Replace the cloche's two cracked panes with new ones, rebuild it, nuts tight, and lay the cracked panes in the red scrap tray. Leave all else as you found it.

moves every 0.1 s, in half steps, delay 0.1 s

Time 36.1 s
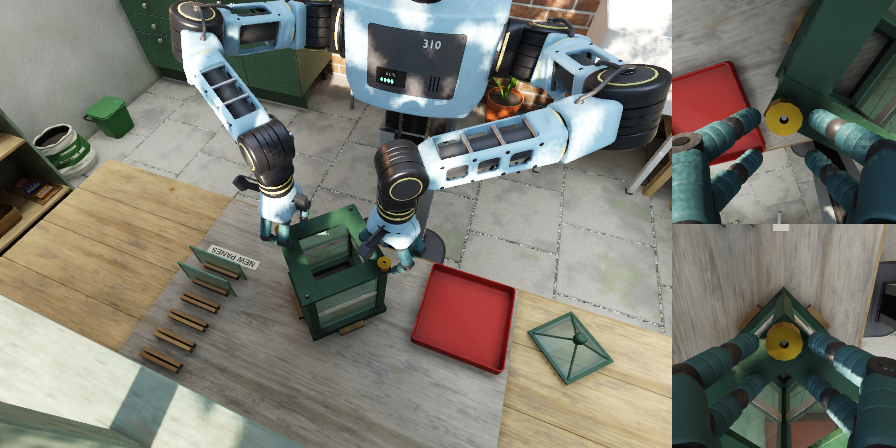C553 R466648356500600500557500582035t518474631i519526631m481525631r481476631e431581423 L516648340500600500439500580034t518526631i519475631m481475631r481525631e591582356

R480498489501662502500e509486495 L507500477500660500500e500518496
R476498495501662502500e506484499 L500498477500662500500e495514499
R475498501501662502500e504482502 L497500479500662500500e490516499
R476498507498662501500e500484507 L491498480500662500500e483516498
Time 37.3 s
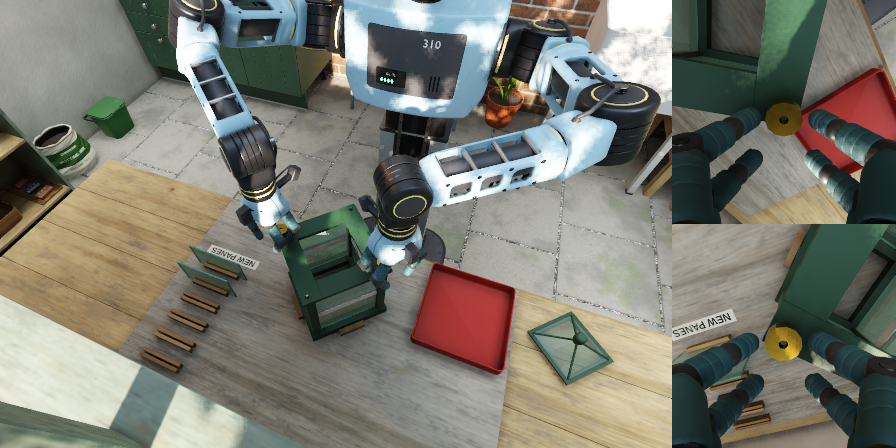C553 R460648355500600500576500435035t518474631i519526631m481525631r481476631e431576425 L515648333500600500585500553034t518526631i519475631m481475631r481525631e589586355

R503498501500496500500t500511500m500490500r500509500 L502498503498496501500t500490501r500490500
R503498501500492500500i500495500m500496501r500504501 L502498503498492501500i500506500m500505500r500495500
R504498500500482500500t500504500i500496500m500496500r500504500 L505498504500482500500i500506500m500505500r500495500
R511498498500444500500t500498500i500496500m500497500r500503500 L507498508500444500500t500500499i500501500m500505500r500497500
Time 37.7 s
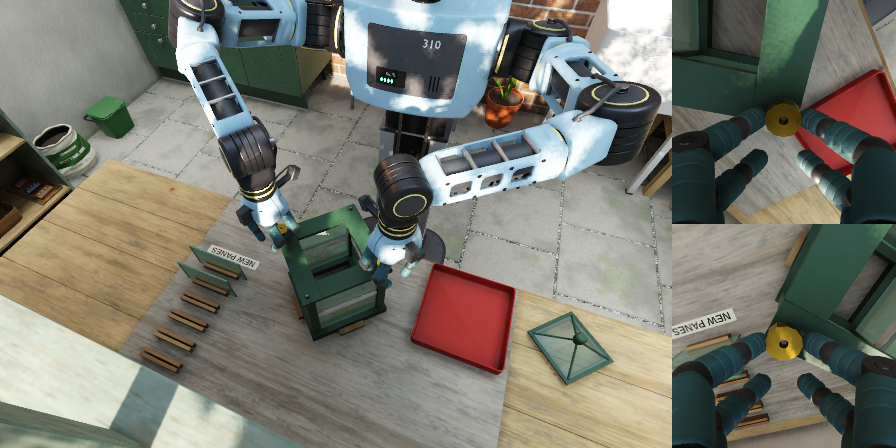C553 R460648355500600500578500437023t518482631i519521631m481519631r481481631e431576425 L515648334500600499583500556022t518518632i519480632m481480631r481518631e589586355

R518500494500402500500i500498500 L512500512500402500500t501495498i500505498m500503499r500497499
R522500494500368500500t500506498i500494498m500493498r500507498 L513500518500368500500t501490497i500512496m500509497r500491497
R527500498500350500500t500513496i500487495m500487495r500513495 L514498524500350500500t501485495i500519493m500515494r500484494
R525498504500342500500t500517494i500482493m500482492r500517492 L509498527500342500500t500484494i500521492m500516493r500483493e506482503
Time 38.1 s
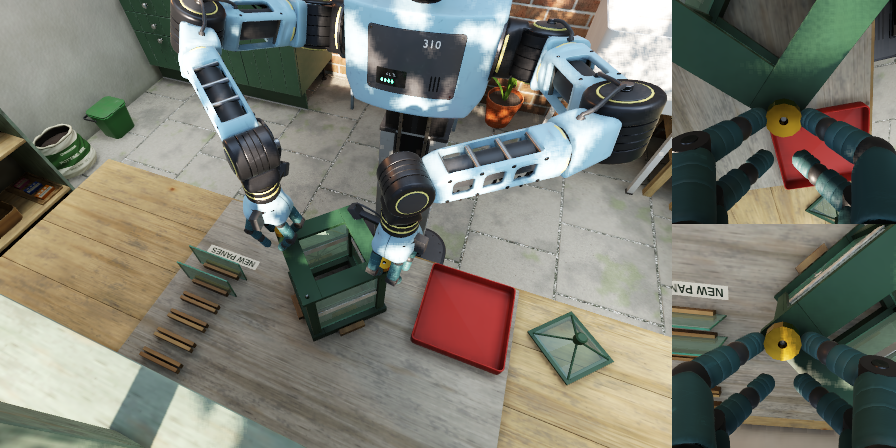C553 R462648354500600500599500490021t519481631i519519631m481512630r481488630e432578423 L517648336500600500540500592020t519517631i519481631m481488629r481510629e591585355

R527498507500340500500i500482493m500486493 L505498527500338500500i500521491r500488494e500478504
R526498513499338498500m500491496r500508496 L499498526500338500500m500506497r500494497
R524498516499338498500t500514495i500482493 L495498526500338500500t500487495i500520492
R519498521500338500500e492510507 L488498523500338500500t500486495
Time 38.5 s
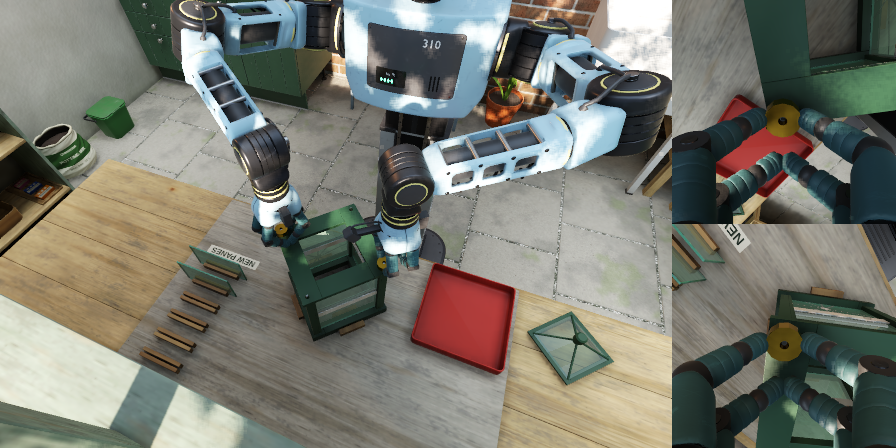C553 R466648355500600500574500567020t519482630i519518631m481506627r481494627e431581423 L517648339501600500458500591020t518517631i519481631m481493627r481505627e591582356

R514498524500338500500e492508507 L486498520500338500500
R509498527500340500500e490508511 L482498517500338500500
R505498527500340500500e486510515 L479498512500338500500
R500498528500340500500e484514516 L479498508500338500500
